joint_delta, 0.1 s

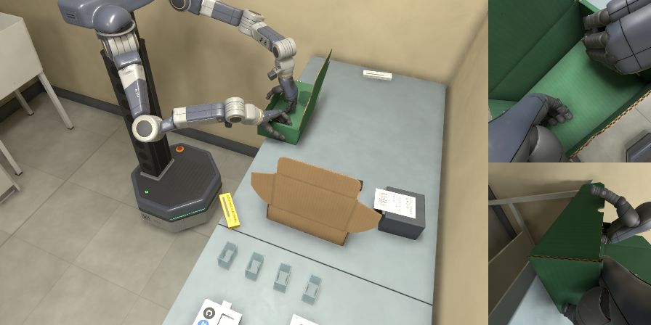R joints 37 49 -62 76 66 -48 -86, 648 -121 908, 71 -3 -70, 6 100 2, 3, tips 11 37 123, 21 55 123, 4 56 124, -12 57 121, -28 57 109. L joints 5 75 -69 51 61 -90 34, 569 32 916, -49 5 -87, -86 10 50, 68, tips 15 -4 124, 21 -86 126, 4 -89 125, -12 -91 122, -27 -91 108. Torso joints 576. Base. Camera 880 -1022 1783, -26 61 -74, 92 40 0

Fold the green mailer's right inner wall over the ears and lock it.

R499479492481510521448497t509538480i499488495m500491496r500497499l500499500 L489498498471502507487521t500500500i501474495m500485500r500501500l500500500 T498 B500500500
